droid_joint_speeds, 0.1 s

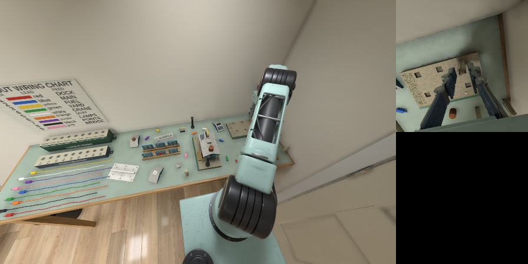R joints 34 66 -4 53 4 61 -37, 569 -392 86, 0 -1 -100, -1 -100 1, 28. Torso joints 411. Base. Head -11 52. Camera -6 120 740, 60 -12 -79, -20 -98 0

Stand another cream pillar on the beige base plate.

[0.01, -0.30, -0.04, 0.25, 0.02, 0.05, 0.11, 0.79, 0.000, 0.000, 0.000, 0.00, 0.00, 0.00]
